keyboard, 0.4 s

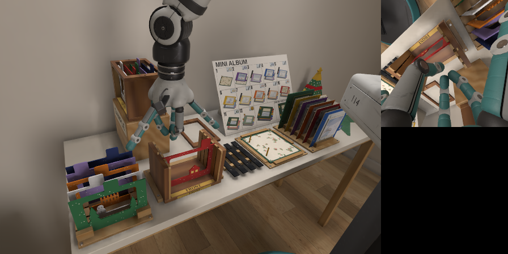R -35 307 473, 0 100 1, -47 -1 88, 12, tips 0 -14 146, 113 -37 129, 9 12 146, -9 11 146, -113 -37 129. Camera 486, 3 52 85, 100 -5 0

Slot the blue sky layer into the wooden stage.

> a89 f1 s19 x1
